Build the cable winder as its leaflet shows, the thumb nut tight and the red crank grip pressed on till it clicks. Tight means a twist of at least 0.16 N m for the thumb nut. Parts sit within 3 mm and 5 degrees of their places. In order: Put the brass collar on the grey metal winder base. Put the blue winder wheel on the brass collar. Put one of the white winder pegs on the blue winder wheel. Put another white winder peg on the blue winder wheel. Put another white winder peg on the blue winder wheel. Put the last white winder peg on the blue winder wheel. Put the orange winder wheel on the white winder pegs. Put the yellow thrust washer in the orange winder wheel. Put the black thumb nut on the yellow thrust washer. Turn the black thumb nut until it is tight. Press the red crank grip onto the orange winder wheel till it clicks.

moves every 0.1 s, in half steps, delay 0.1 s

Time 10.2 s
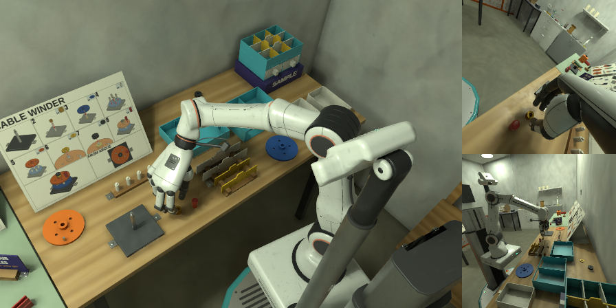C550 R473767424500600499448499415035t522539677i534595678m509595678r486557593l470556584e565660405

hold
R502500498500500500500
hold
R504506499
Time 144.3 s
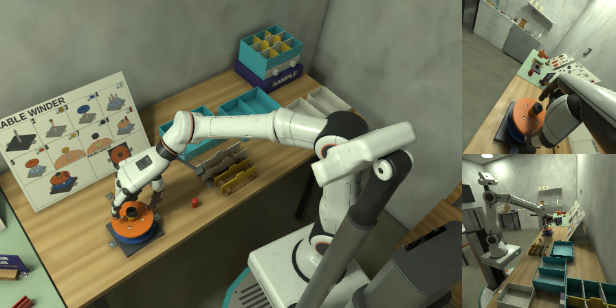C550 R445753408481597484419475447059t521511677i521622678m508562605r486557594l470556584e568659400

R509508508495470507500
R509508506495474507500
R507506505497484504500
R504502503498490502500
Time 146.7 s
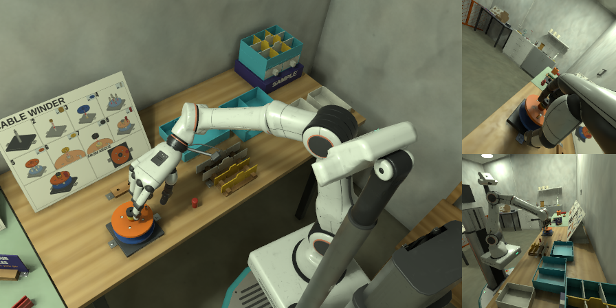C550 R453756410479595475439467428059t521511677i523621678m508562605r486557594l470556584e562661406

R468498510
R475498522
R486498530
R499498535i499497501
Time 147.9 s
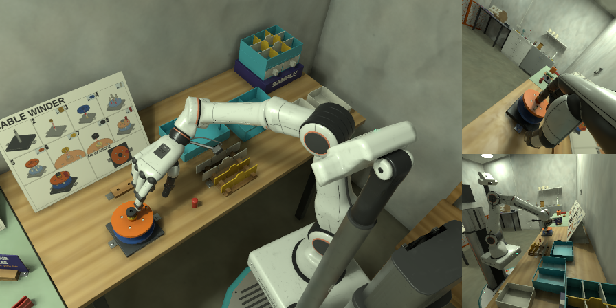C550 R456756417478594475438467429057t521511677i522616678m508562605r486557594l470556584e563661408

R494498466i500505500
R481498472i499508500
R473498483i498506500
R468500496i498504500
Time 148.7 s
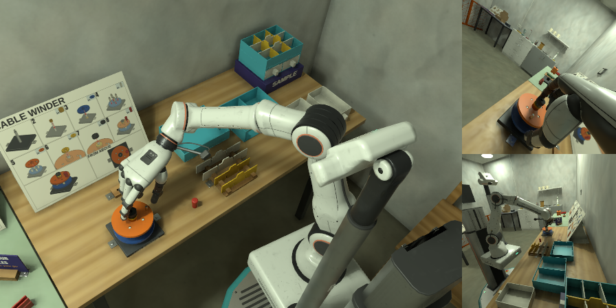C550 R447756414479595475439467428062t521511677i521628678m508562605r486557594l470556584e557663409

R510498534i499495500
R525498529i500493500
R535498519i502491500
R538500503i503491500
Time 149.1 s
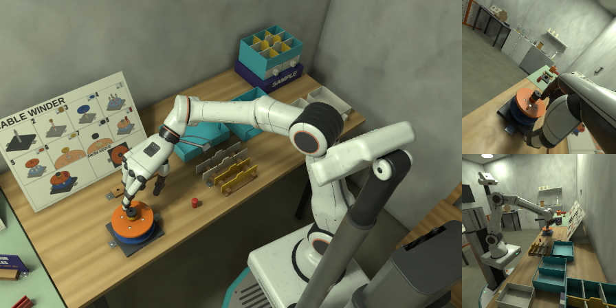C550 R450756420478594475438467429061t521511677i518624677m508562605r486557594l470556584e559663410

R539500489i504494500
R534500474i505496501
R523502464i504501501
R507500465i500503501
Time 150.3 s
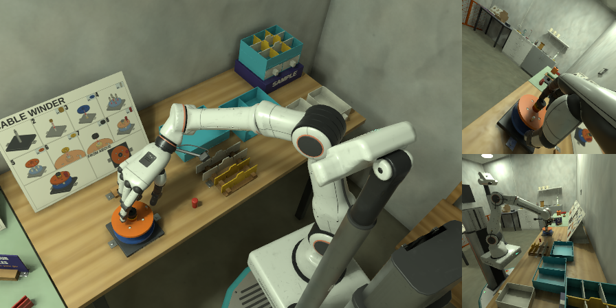C550 R447756410479595475439468428061t521511677i521624678m508562605r486557594l470556584e558663407

hold
Ri500499500
hold
R504496501
R508496502
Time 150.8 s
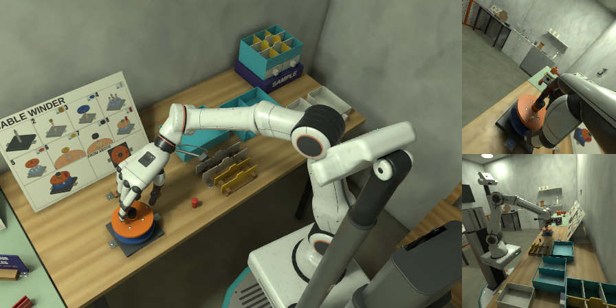C550 R446757410479594475439467428060t521511677i521622678m508562605r486557594l470556584e558663407

R511496504502502502500
R505496517
R498496530
R501498535i500497500
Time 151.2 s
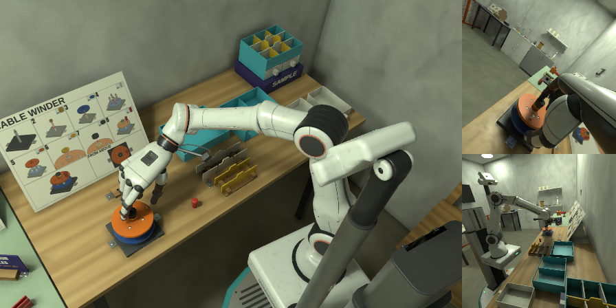C550 R447756413477594476438467428061t521511677i521625678m508562605r486557594l470556584e558663408

R512500533i501495500
R523500527i501493500
R533498519i502491501
R538498503i503491501
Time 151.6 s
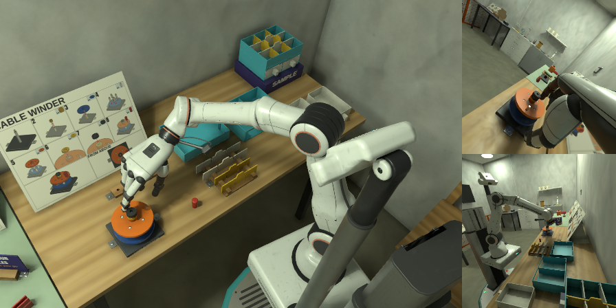C550 R449756420477594476438467429061t521511677i519625677m508562605r486557594l470556584e559663410

R537500489
R529500475
R521500467i501503500
R507498465i500505500
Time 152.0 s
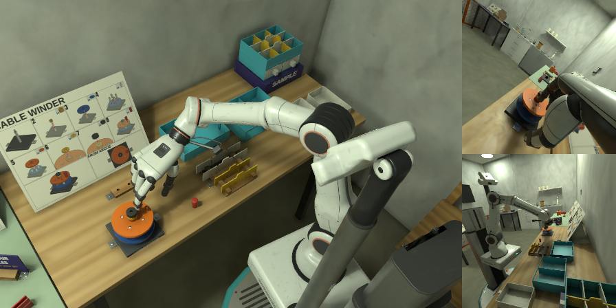C550 R455756418477594476438467429057t521511677i522616678m508562605r486557594l470556584e563661407

R494498466i499507500
R481498472i499510500
R471498482i498509499
R466498496i498509499
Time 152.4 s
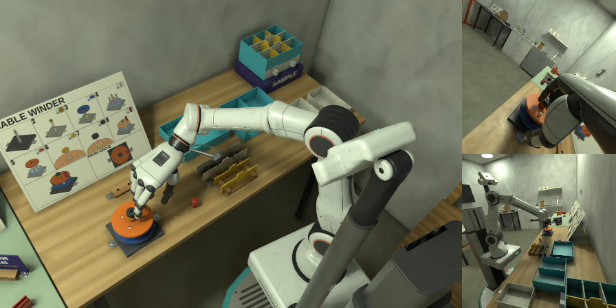C550 R455756411478595476439467428057t521511677i523617678m508562605r486557594l470556584e564660405

R468498510i498506499
R473496523i498502500
R484498530i499499500
R497498534i500496500
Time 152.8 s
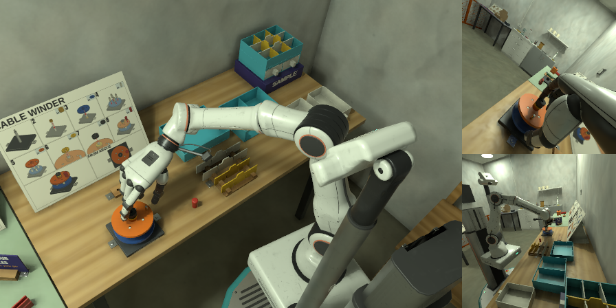C550 R447756413478595476439467428062t521511677i520628677m508562605r486557594l470556584e558663408

R512500533i501494501
R523498527i501494501
R531498516i502492501
R538500501i503491501
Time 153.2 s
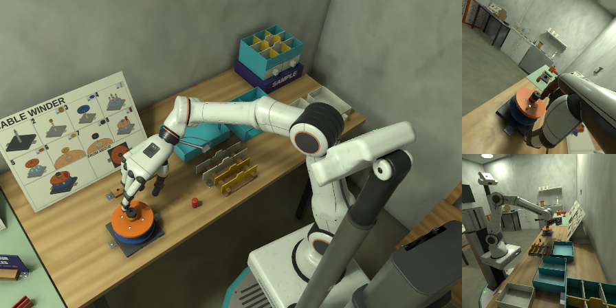C550 R449756420477594476438467429062t521511677i519626678m508562605r486557594l470556584e559663410

R539500487
R534500474
R521502465i503501500
R505500462i502502500
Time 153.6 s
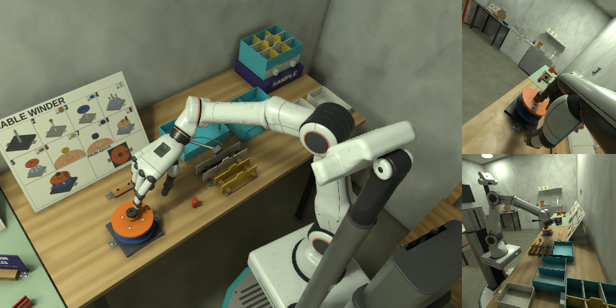C550 R456756418477594476438467429057t521511677i522616679m508562605r486557594l470556584e564661407

R495498464i501505500
R481498472i500508500
R473498483i499507499
R466498496i498508499
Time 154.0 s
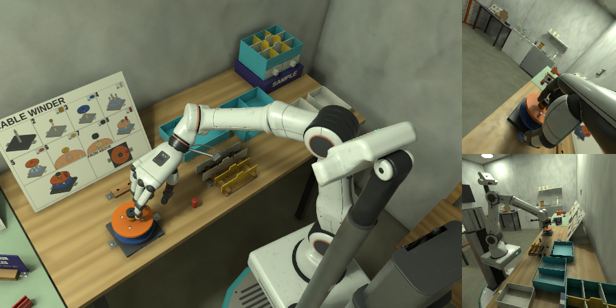C550 R455757411478594476438467428057t521511677i524616679m508562605r486557594l470556584e564660405

R468498510i497506499
R473496521i497503500
R484498531
R499498535i499498500
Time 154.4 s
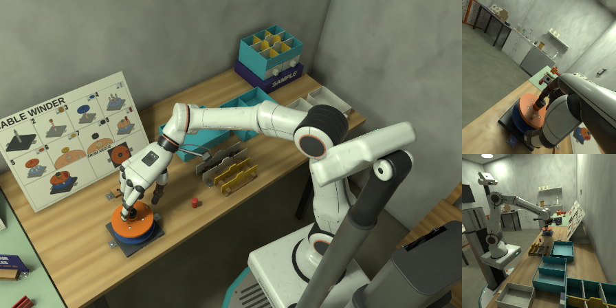C550 R447756413478595476439467428062t521511677i521627678m508562605r486557594l470556584e558663408

R512498533i499496500
R523498527i500494501
R533500517i501493501
R542500506i502492501
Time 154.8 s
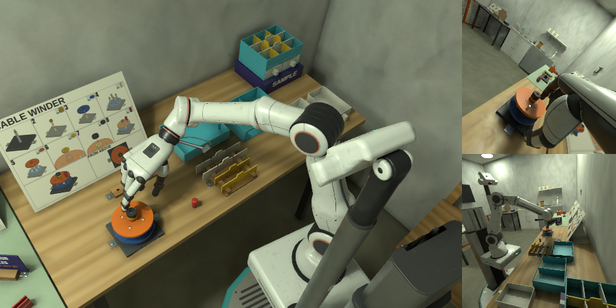C550 R448756419477594476438467429062t521511677i519628677m508562605r486557594l470556584e558663410

R542500496i503494500
R532500492i503498500
R519498496i501501500
Ri500502500
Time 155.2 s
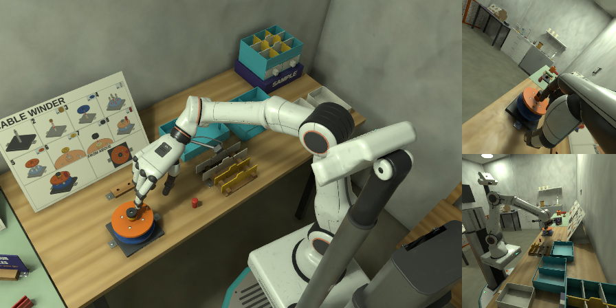C550 R456757420477594476438467429058t521511677i522619678m508562605r486557594l470556584e563661408

R504498499i500502500
Ri500502500
hold
hold
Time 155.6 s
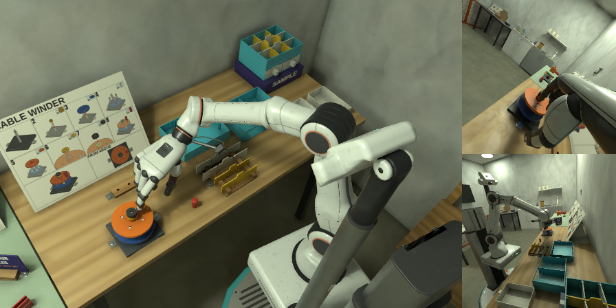C550 R457757420478594476438467428060t521511677i521622678m508562605r486557594l470556584e563661408

R502492498
R502484498t500503500i500497500
R500476498502498498500t500509500i500491500
R497472495502492498500t500511496i500488493
R488476488507484497500t500511489i500488487
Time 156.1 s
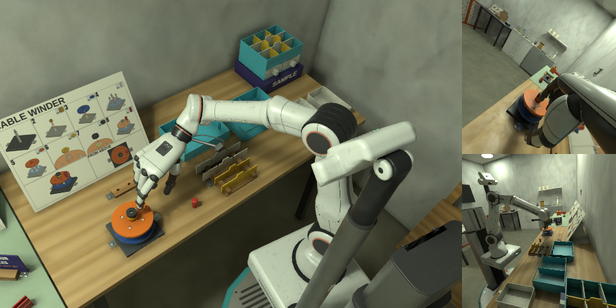C550 R457753419479595477439468427050t521517676i521615678m508562605r486557594l470556584e564661407

R481484482511478496500t501511482i502489480
R478492475513472494500t500505489i502490486
R477496473514468492500t501504490i501497493
R475496473514468492500t502507494i501497499
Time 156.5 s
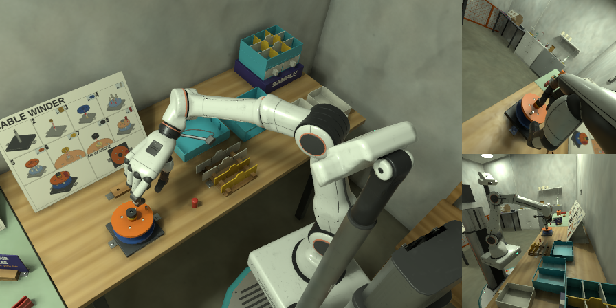C550 R453751415486597482453477415030t522529660i523599657m508562605r486557594l470556584e556664408

R473494472513468494500t501507495i499503504
R475494473513468494500t501507498i499500504m500500497r500501497l500500498
R475496473513468494500t500501500i500498499m500501500r499500500l500500501
R475496473513468494500i501498496m500500501r500500501
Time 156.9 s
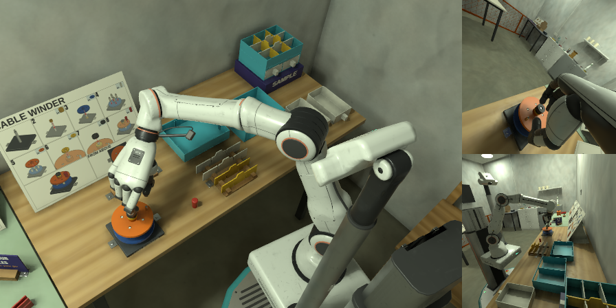C550 R448750410493599489472487405023t524537654i523601660m508562605r486557593l470556584e548667409

R477498473513470494500t500499500
R482502478511476496500t500499500i500498499
R487506485507484497500t500502499i500495499m500500499r500500499l501500499
R493510493503492496500t500501500i500498500m501500500r499500500l501500500
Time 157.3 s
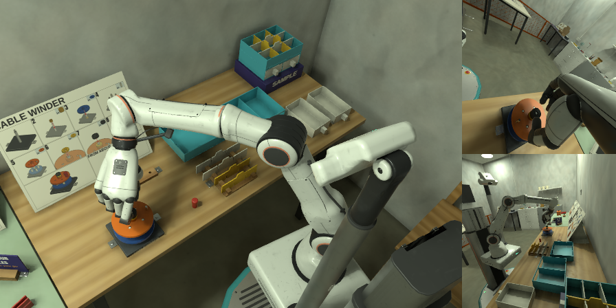C550 R442751405498600499495499400022t524536654i524597656m508562605r486557594l470556585e537673407

R499512496500496498500
R502514498t500499501m500500501
R504514501
R504516501
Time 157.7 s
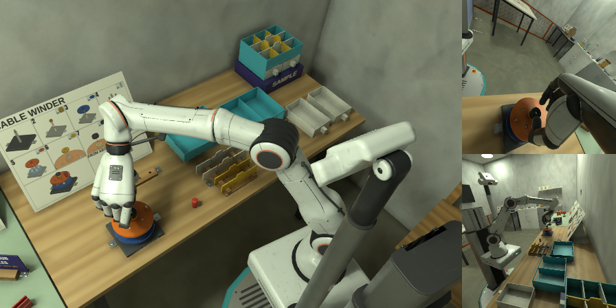C550 R442753404500600499498499400020t524537655i524596656m509561605r485557594l470556585e535675407

R502514500
R502510498
R502506498r501500500
hold
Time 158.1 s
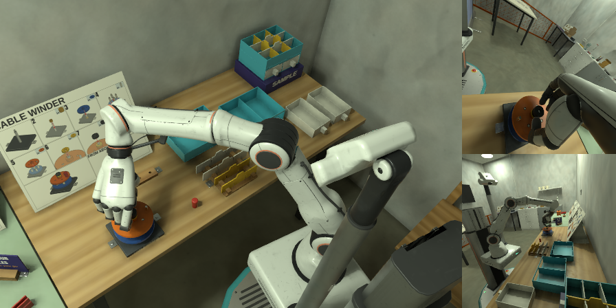C550 R442757404500600499498499400021t524537655i524596656m509561606r485557594l470556585e535675408

R502498500
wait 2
Rt500503499i500498500
Rt501506499i501496500
Rt501505500i501495501
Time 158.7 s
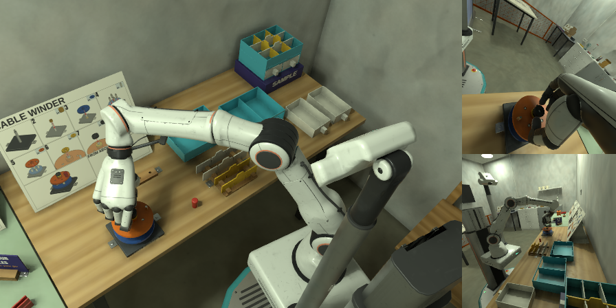C550 R442757404500600499498499400017t524539654i524594656m509561606r486557594l470556585e535675408

Ri500495500
Rt499497500i500495500
Ri500495500
Rt500497500i501495500
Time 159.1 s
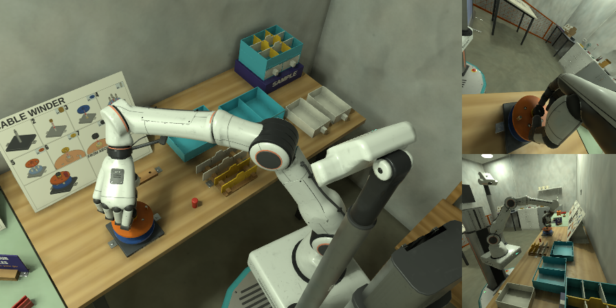C550 R442757404500600499498499400015t524539654i525588657m509561605r486557594l470556585e535675408

Rt500501500i500499499
Rt501506499i501496498m500500498r499500498l500500499
Rt501512497i501491496m500500496r500500496l500500496
Rt502516494i503486493m500500495r500500496l501500496
Rt502515494i503486493m500500495r500500496l501501496
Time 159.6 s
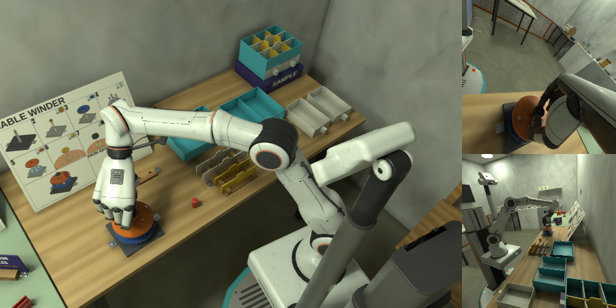C550 R442757404500600499498499400010t524542654i525586656m509561602r486557591l470556582e535675408

R502498500500502500500t502516494i503484492m500500495r500500496l501501496
R502496500502514502500i502484493m500500496r500500496
R504498501502528502500m500500496r500501496l500501497
R504498503502542502500m500500496r500501496l500501497
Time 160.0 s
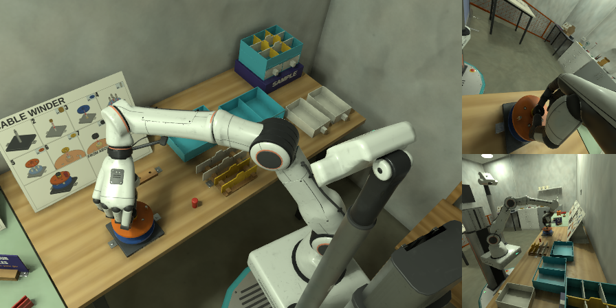C550 R442757404499600500491500400009t524544654i525586656m509562596r486557586l470557578e538673407

R502498502500552502500m500500496r499501496l500501497
R504498503500558502500m500501496r499501496l500501497
R504498503502558502500
R504498503502558502500m500502498r500502498l500501498
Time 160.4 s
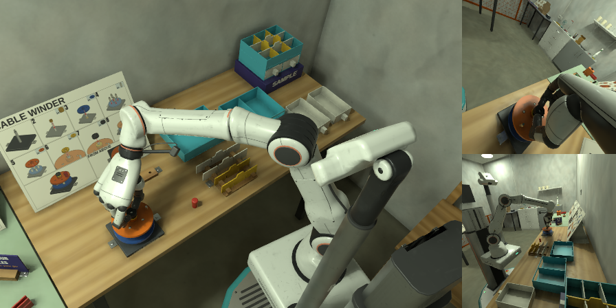C550 R442757404500600499458499409009t524544654i525586656m509562591r486558582l469558574e546667405

R504498503501558504500
R504498503501558504500
R504498503502556502500m500500499r499502499
R504498501502558502500
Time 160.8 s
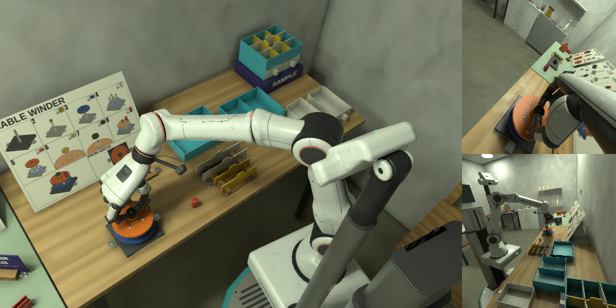C550 R442757405500600499423499436010t524544654i525586656m509564590r486560580l469559572e558662400

R504500501502556502500
R504500501504552503500
R506500501504548503500
R506500501502542500500
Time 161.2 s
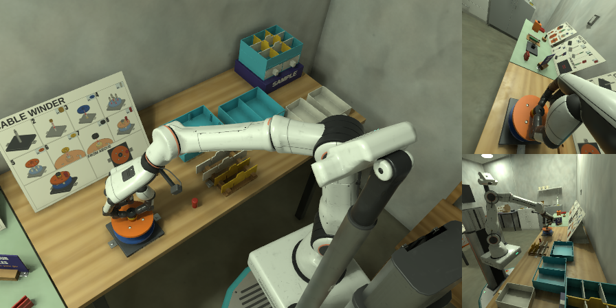C550 R442757405499600499404499473010t524544654i525586656m509564589r485561579l469559572e568658396

R506500501502540500500
R504500501502538500500
R504500501502538500500
R506500501502538500500
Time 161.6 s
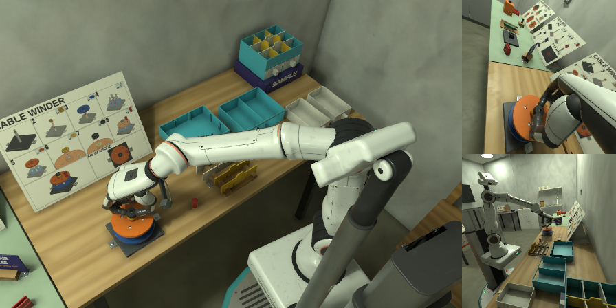C550 R442757405499600499400499504010t525544654i525586656m509564589r485561579l469559572e573657393

R506500501502538500500
R504500501502540498500
R504500501502542498500
R504500501502544500500
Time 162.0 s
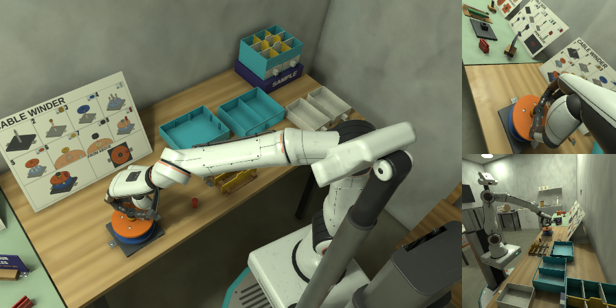C550 R443757405499600499406499533010t525544654i525586656m509564589r485561579l469559572e574657392

R504498501502540500500
R504498501502532500500
R504498501502528500500
R504498501500528498500
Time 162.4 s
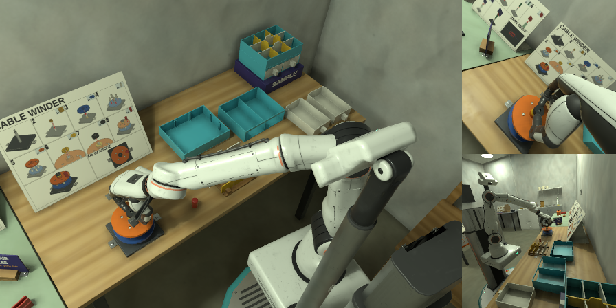C550 R443757405498600499421499562010t524544654i525586656m509564589r485561579l469559572e571658390

R504498501500528498500
R504498501500530500500
R504498501500530500500
R504498501500528500500
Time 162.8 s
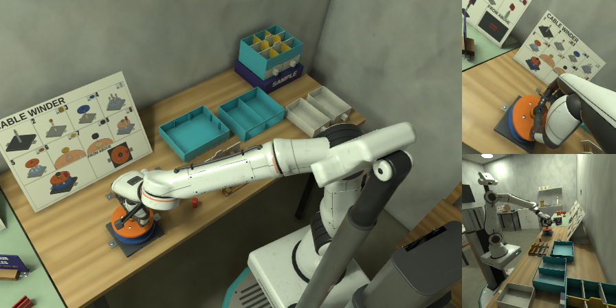C550 R443757405498600500434499575010t523544654i525586656m509564589r485561579l469559572e568658389

R504498501500522500500
R504498501500514498500
R504498501498512498500
R504498501498510500500
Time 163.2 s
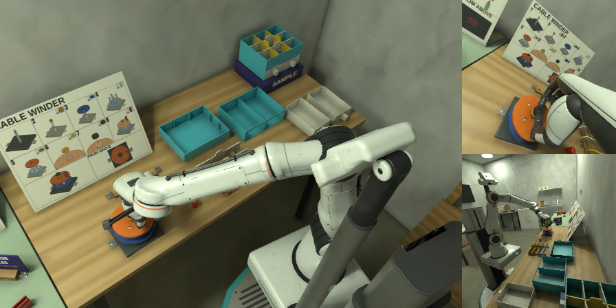C550 R443757404499600500448499585010t522543654i525586656m509564589r485561579l469559572e563659388

R506498501500510500500
R506498501500510500500
R502498500500498500500
hold
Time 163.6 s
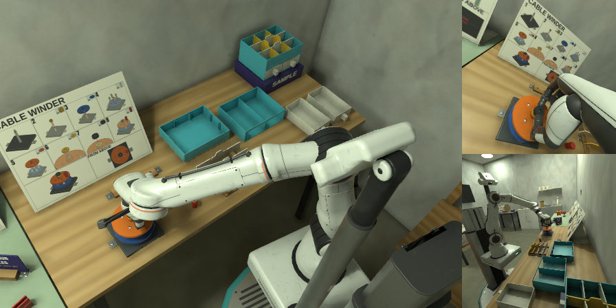C550 R443757404499600500453499588010t522543654i525586656m509564589r485561579l469559572e562660388

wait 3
Rt503510496i502490495
Rt501502499i501497499
Rt500499500i500501500
Rt500499500
Rt500499500i499502500
Rt500498500i499502500
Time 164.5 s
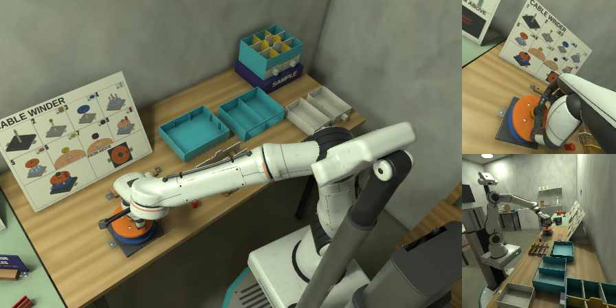C550 R443757404499600500451499587014t521541654i525588657m509564589r485561579l469559572e563660388

Rt500493501i499508499m500499504r500499502l500499502
Rt501494500i499509499m500498509r501495505l501496504
Rt502498500i499505500m500497511r500497508l500498506
Rt502502500m500500509l501499504
Ri500499500m500501507r500500504l500501505
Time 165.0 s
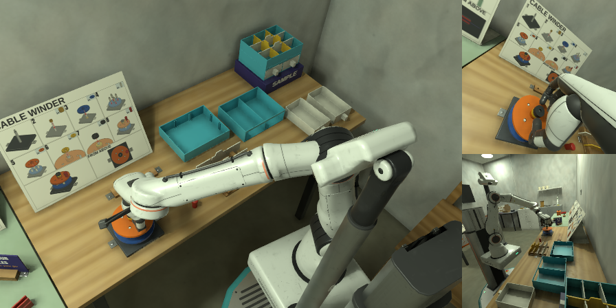C550 R443757404499600500451499587022t523536654i524597656m509561599r486557586l469557577e563660388

Rr500500503l500501504
Rm500500503r500500503l501500502
Rr500500503l501500502
Rr500500503
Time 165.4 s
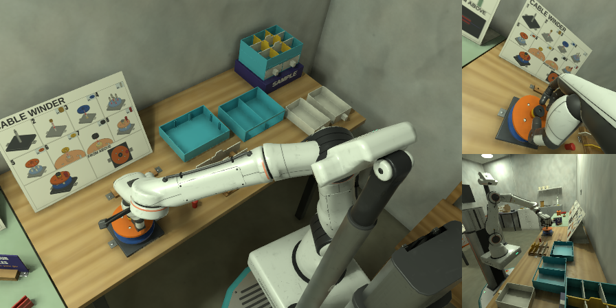C550 R443757404499600500451499587020t524537655i524596656m509562605r486557590l469557581e563660388

Rr500500503l500499502
R502494500i500499500
R506490503500500502500l501499501
R515486507501498504500l501499501
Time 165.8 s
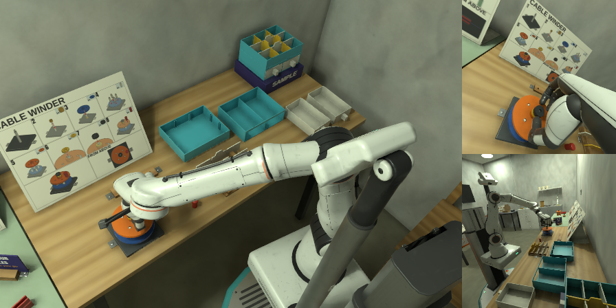C550 R443757404499600500451499587020t524538655i524596656m509562605r486557594l469556584e563659388

R530488514502496509500
R546492523505496515500
R565498531508494520500
R580506538510492522500
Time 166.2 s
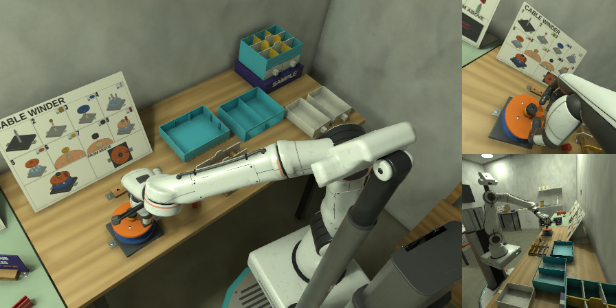C550 R449755408492600502449494586019t524538655i524596656m509562605r486557594l470555585e572657389

R584514541511492516500
R582518540511494506500
R572516536511494494500
R565514535512496480500
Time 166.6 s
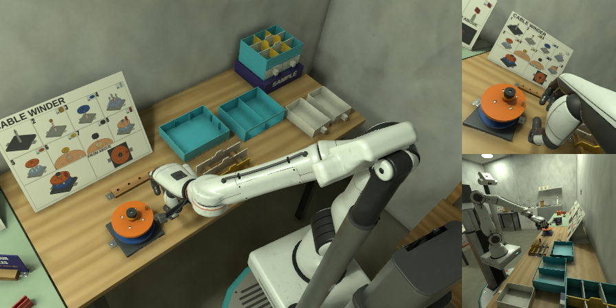C550 R465757417479598508445482582019t524538655i524595656m509562605r486557594l470555585e594657391

R557514531512498470500
R551518530511498463500
R546522527509498463500
R538528524508498467500
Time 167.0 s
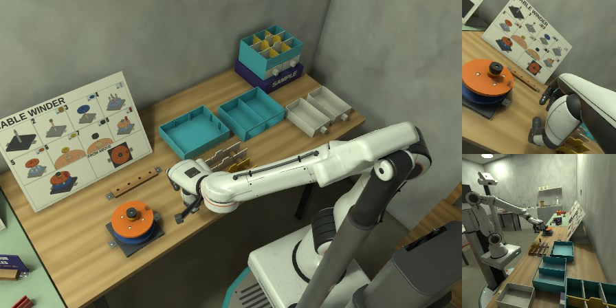C550 R479761425497599517440485578019t524538655i524595656m509562605r486557594l470555585e598657390

R531532520507498473500
R524530515504500480500
R515524509502500488500
R507516503502500492500
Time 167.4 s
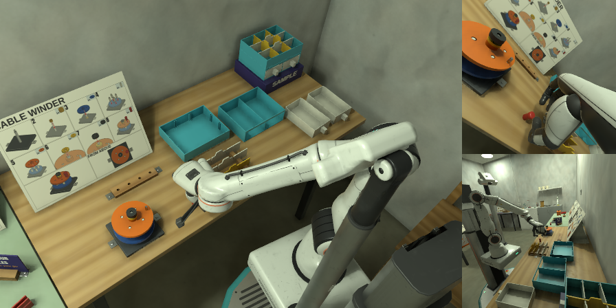C550 R487768429516596522436493577019t524538655i524595656m509562605r486557594l470555585e592656390

R504508501
R502502500
hold
hold
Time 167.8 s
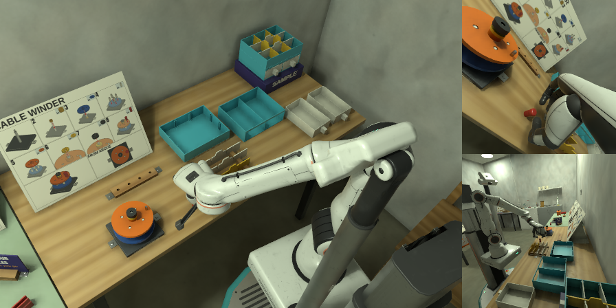C550 R488770430519595522436495577019t524538655i524595656m509562605r486557594l470555585e590656390

R502502500
R502506498
R502512498
R502518498
R502522500
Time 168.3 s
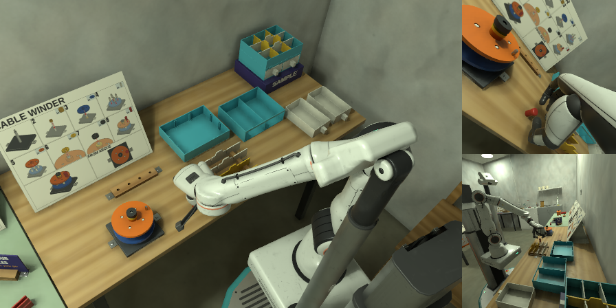C550 R488772430519595522436495577019t524538655i524595656m509562605r486557594l470555585e589656390

R502520500
R502516500
R502508500
hold
